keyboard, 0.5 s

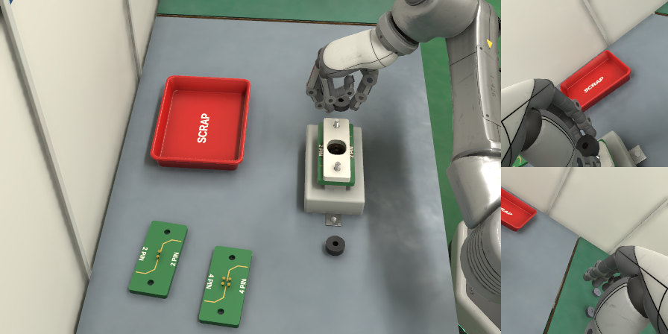R 285 658 1119, 0 100 0, -98 0 21, 104, tips 9 -10 133, 25 112 135, 7 113 135, -11 113 131. L 141 767 806, 0 100 0, 100 0 -7, 21, tips 15 -29 134, 26 -66 135, 7 -66 135, -11 -45 62. Camera 883, 0 75 66, 100 0 0

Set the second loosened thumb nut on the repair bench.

L> d22 w64 x15 thumb 0 -3 0 index 0 1 -1 middle 1 1 -1 ring 0 -2 -1
